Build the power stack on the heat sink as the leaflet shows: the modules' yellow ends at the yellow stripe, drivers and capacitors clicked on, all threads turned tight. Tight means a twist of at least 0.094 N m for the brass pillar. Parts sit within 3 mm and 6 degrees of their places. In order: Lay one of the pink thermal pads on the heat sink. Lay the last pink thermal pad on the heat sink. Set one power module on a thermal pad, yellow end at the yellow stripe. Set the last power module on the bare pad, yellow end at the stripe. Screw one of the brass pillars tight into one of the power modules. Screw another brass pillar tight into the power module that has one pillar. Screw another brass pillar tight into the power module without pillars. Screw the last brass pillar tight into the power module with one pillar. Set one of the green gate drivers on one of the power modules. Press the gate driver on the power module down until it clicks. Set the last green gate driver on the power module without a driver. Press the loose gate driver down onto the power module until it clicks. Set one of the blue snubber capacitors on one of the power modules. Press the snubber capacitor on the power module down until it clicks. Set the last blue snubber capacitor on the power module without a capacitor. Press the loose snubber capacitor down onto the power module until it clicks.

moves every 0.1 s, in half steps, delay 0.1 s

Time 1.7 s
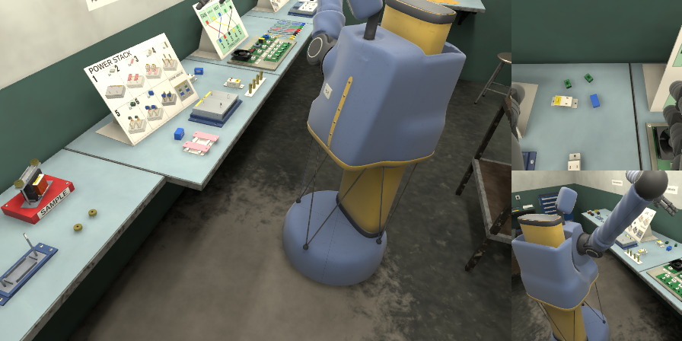C539 R450606669439576523539504592152t500408677i515590678m485590678e582544721

R502498498
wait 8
R502496498t500501500i500499500m500499500
R502494498t500509500i500491500m500491500
R502492498t500512500i500488500m500488500
R502492498t500511499i500489499m500489499
Rt500508499i500490499m500490499
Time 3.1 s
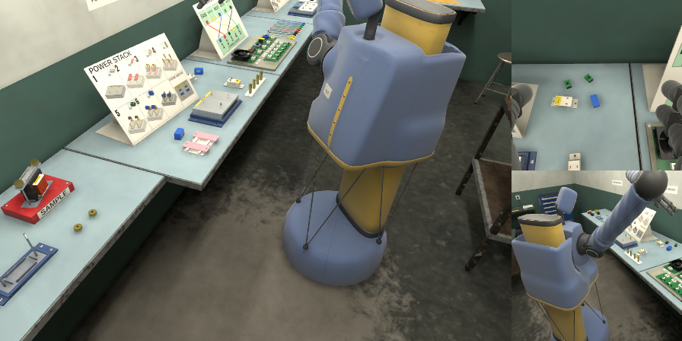C539 R450605669439576523539504592138t500419677i515579679m485579679e582544721

Rt500506500i500489500m500489500
Rt500506500i500488500m500488500
Rt500506500i500488500m500488500
Rt500507500i500488500m500488500
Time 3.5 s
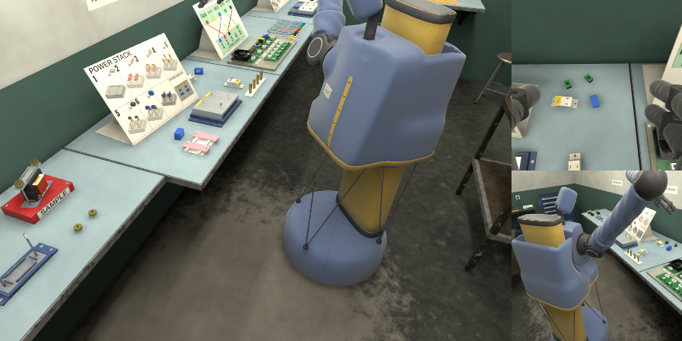C539 R450605669439576523539504592116t500427677i515566678m485566678e583544721

R505496497t500508500i500488500m500488500
R505494497t500509500i500488500m500488500
R505494497t500509500i500488497m500488497
Rt500509500i500488491m500488491
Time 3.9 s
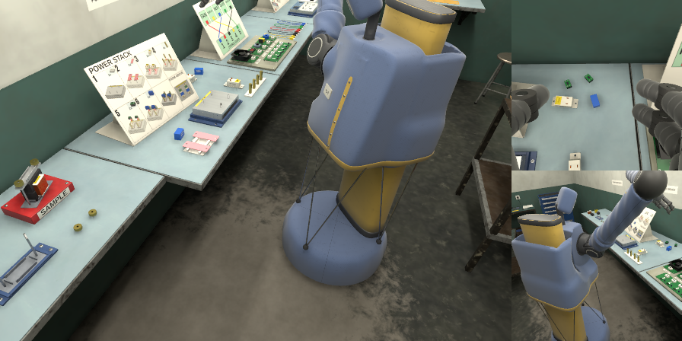C539 R450605669439576523539504592091t500437677i515551678m485551678e583544721

Rt500510500i500487485m500487485
Rt500510500i500488486m500488486
Rt500511495i500490491m500490491
Rt500512489i500497496m500497496
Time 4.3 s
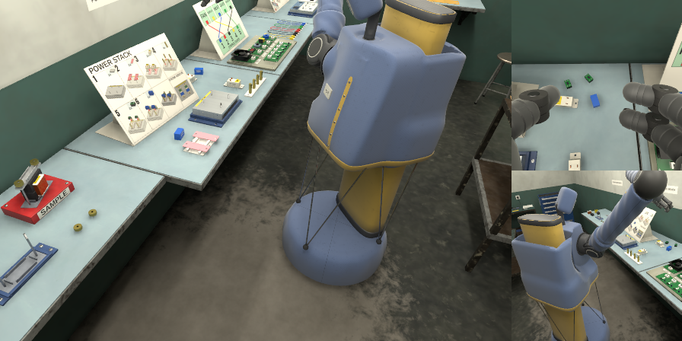C539 R450605669439576523539504592062t500449677i515534662m485534662e583544721

R502490498t500512485i500497499m500497499e499498508
R502476498t500512487e499486508
R502462498t500509495i500498499m500498499e499472508
R503452496t500506502i500492497m500492497e499464506
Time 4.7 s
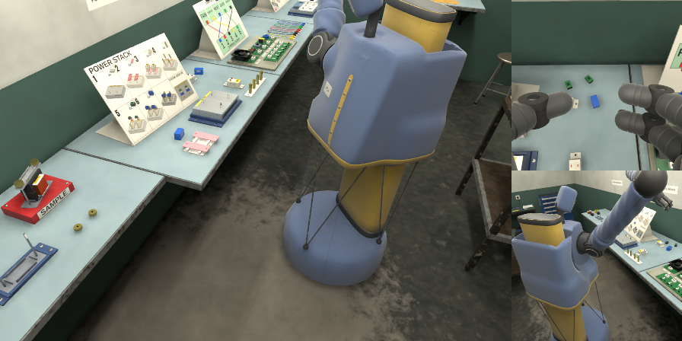C539 R450602669439576523539504592042t500466660i515530660m485530660e583542721

R502442498t500497501i500500501m500500501e502460502
R502444498t500498497i500502501m500502501e501462504
R504452499t500503496i500502501m500502501e501464506
R502456498t500503498i500501500m500501500e499464508
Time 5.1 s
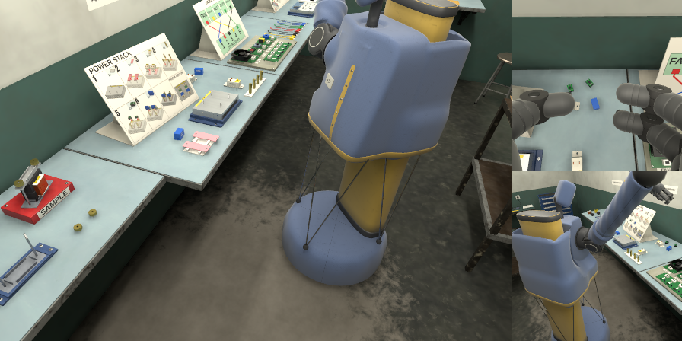C539 R450591668439576523539504592040t500467660i515529660m485529660e583533720

R502456498i500501500m500501500e499464508
R502456498e499464508
R502454498e499464508
R502454498e499464508
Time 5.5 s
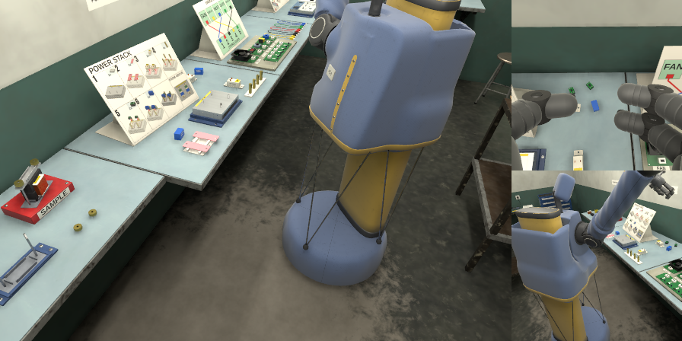C539 R450582669439576523539504592038t500469659i515529660m485529660e583524720

R503454496e499464506
R503456496e499466508
R502456498e499466508
R504462499e496468510
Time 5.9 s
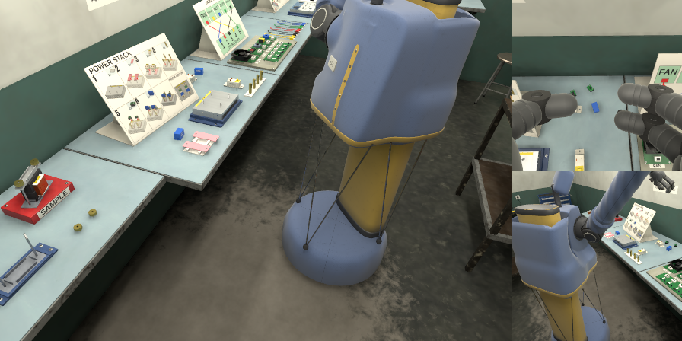C539 R450573668439576523539504592038t500469659i515530660m485530660e583515720

R504472499e496474512
R502486498e496490512
hold
hold
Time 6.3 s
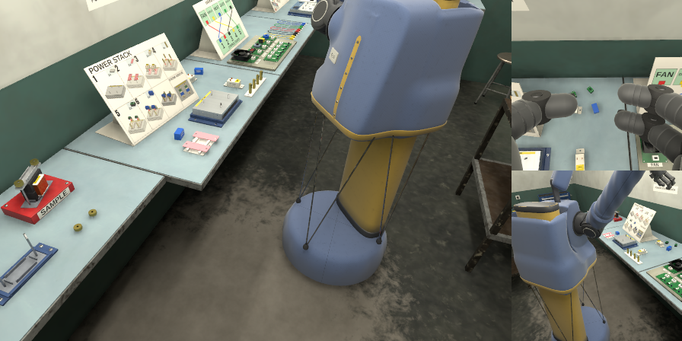C539 R450569669439576523539504592038t500469659i515530660m485530660e583508721

hold
hold
B499500499
B492503493
B480509481
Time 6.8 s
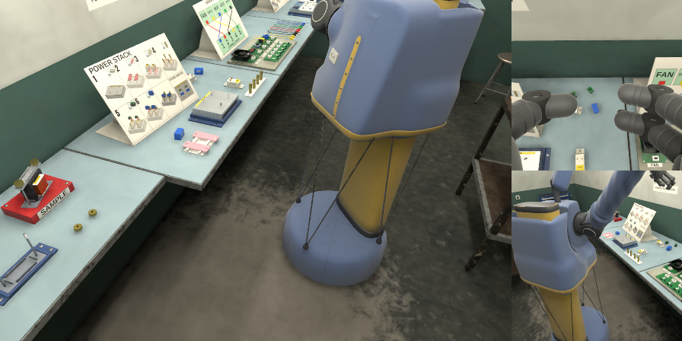C539 R450569669439576523539504592038t500469659i515530660m485530660e583508721

B466516468
B455521457
B449524451
B448525449
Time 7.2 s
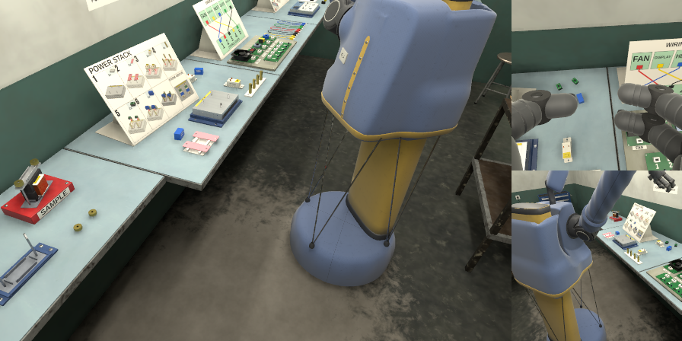C539 R473569681441576528547504588038t500469659i515530660m485530660e611508721

B451523453
B459519461
B470514471
B485507485
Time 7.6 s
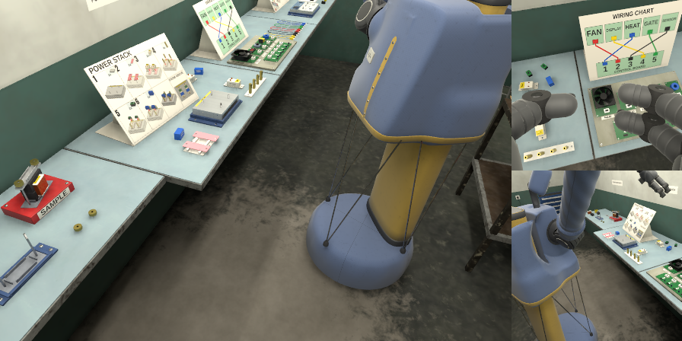C539 R512568695445575535558504581038t500469659i515530660m485530660e651508718

hold
hold
hold
hold
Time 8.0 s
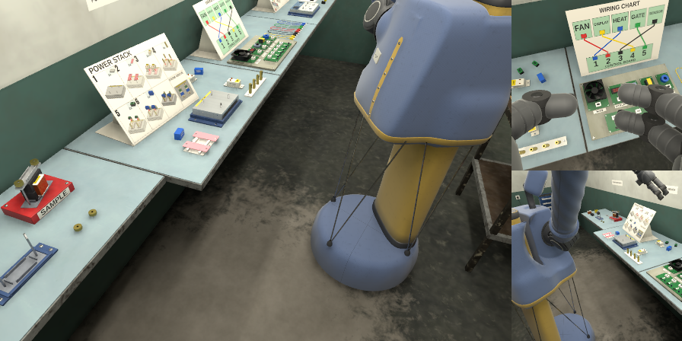C539 R517569698446576537560504580038t500469659i515530660m485530660e659508717

hold
hold
hold
hold
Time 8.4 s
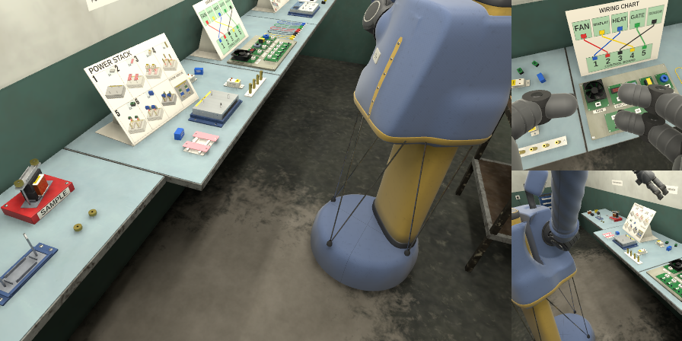C539 R518569698446576537560504580038t500469659i515530660m485530660e659508717

hold
hold
hold
R502498498
hold
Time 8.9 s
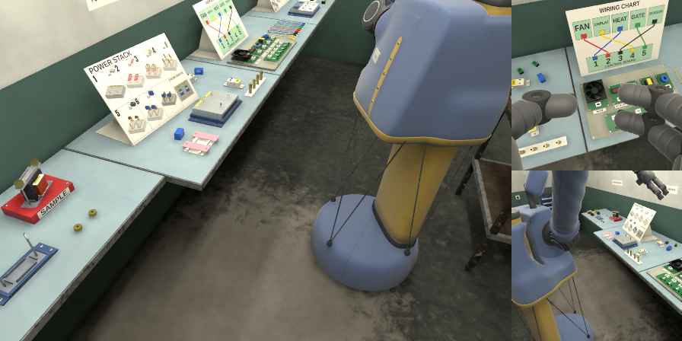C539 R518569698446576537560504580038t500469659i515530660m485530660e659508717

R502500500498500502500
R502502502
R503504505496502501500
R501506504496502501500
R501506506494502501500
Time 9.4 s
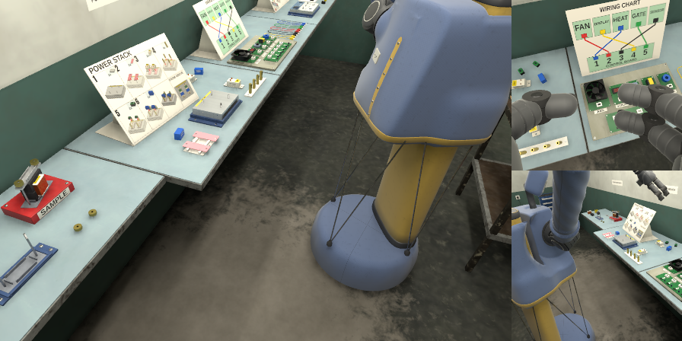C539 R518570699446576536560506580038t500469659i515530660m485530660e659510718

R501508508494502501500
R501510508492502501500
R501512508491500503500
R500514510491502503500
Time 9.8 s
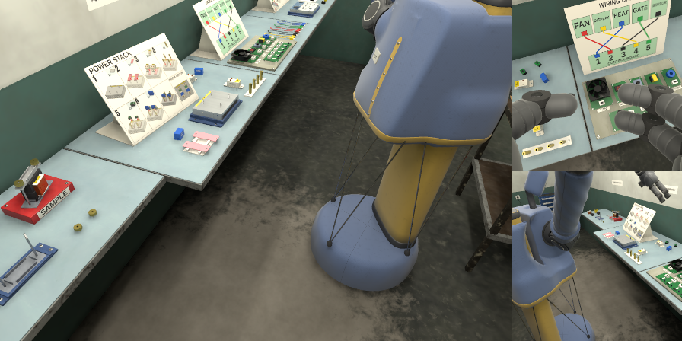C539 R517572701446577533562510578038t500469659i515530660m485530660e659514722

R500516512489502502500e506534527
R498518510489502502500
R496518510489502502500
R496522510488502502500
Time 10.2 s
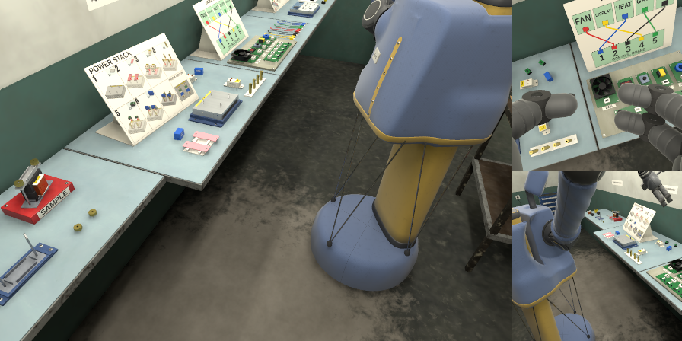C539 R517576703445579528562516577038t500469659i515530660m485530660e661520727

R494524511486502502500
R494526509486502502500
R493528507486502502500
R491530505486502502500
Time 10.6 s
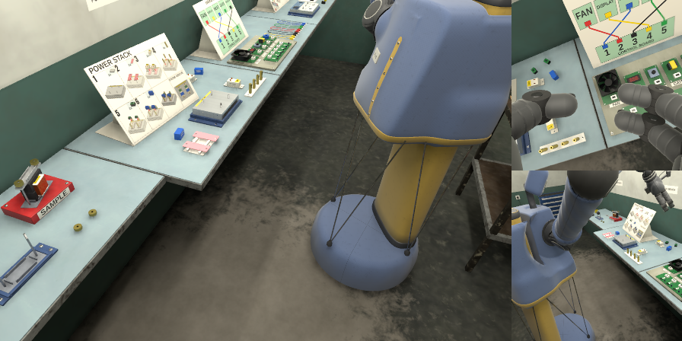C539 R515582706444580520563526573038t500469659i515530660m485530660e660529734

R489532504486502502500
R487534504484500501500
R486534502483500503500
R484536498483500503500
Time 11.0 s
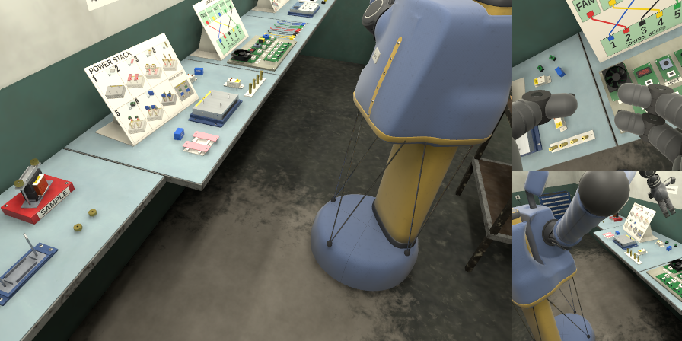C539 R513589707443581511563535569038t500469659i515530660m485530660e659539741

R481538493482500501500e482568536
R479540491482500501500e478570535
R476542488482500501500e476572535
R475540482482498501500e474572534
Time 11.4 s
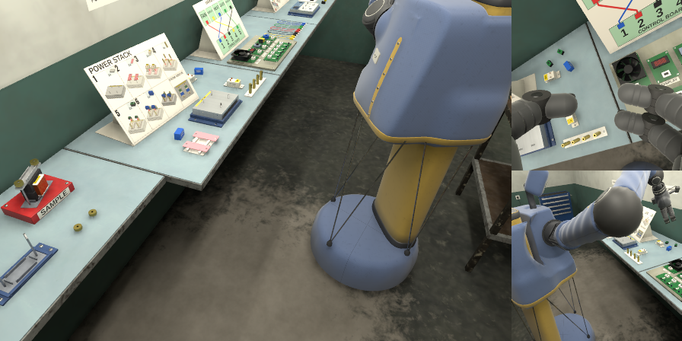C539 R508598706442581501562544564038t500469659i515530660m485530660e655552748

R473540478482498501500e471572532
R472540473482498499500e467568529
R468542469482496499500e463570527
R467540464482496499500e464568525
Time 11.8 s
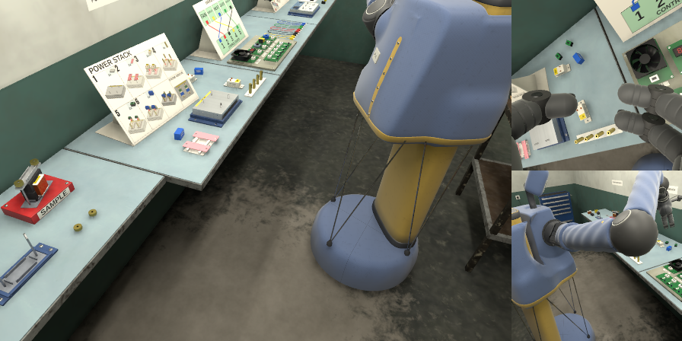C539 R502607702442580489562553558038t500469659i515530660m485530660e648566754

R464540460480496499500e460568522
R462538456482496499500e458564520
R461538449482494499500e453562515
R462536443482494499500e453560513
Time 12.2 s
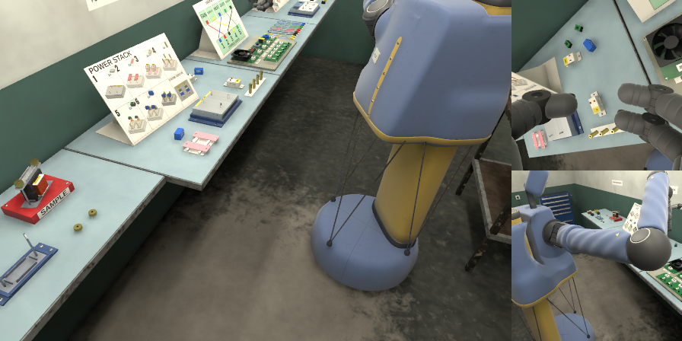C539 R494616694443578476560560552038t500469659i515530660m485530660e637580759

R461534437482492499500e448554508
R460530433484492498500e442548507
R461530429484492498500e439546503
R459528425484492498500e437544500
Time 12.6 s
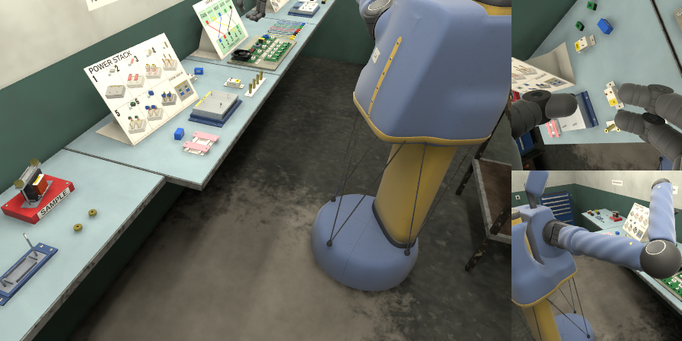C539 R486624682445575463558566548038t500469659i515530660m485530660e624593761

R462524421486490498500e434538496
R463522413486490498500e430536493
R464520409486488498500e429532491
R466518408488488496500e429530487
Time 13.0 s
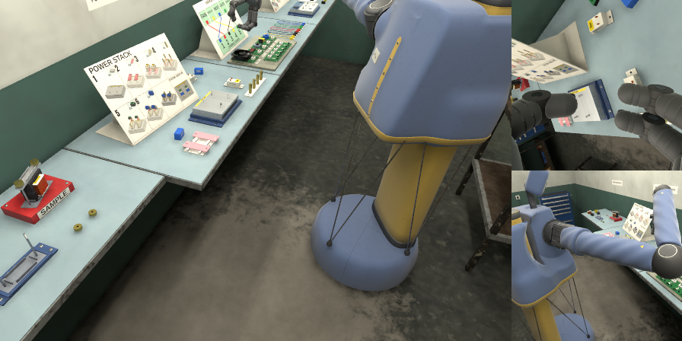C539 R477630665450572452557569544038t500469659i515530660m485530660e608602760

R469514404488488496500e426524484
R469510400490488496500e424516482
R473510399492488497500e421514477
R476506395492488497500e419510475
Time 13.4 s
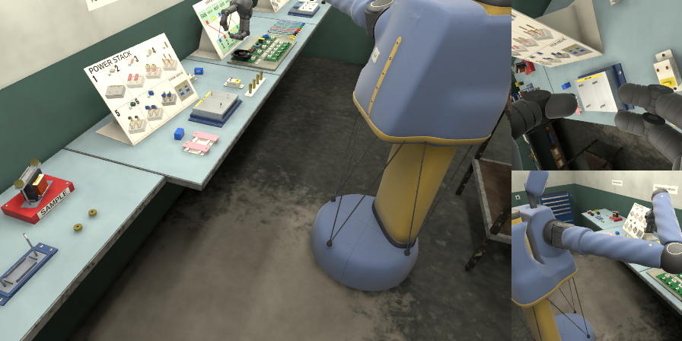C539 R470634646457569442555571544038t500469659i515530660m485530660e590607757

R478506393494488497500e420504471
R482504396496488497500e422496469
R486504395496486497500
R488502395497486495500e421490463
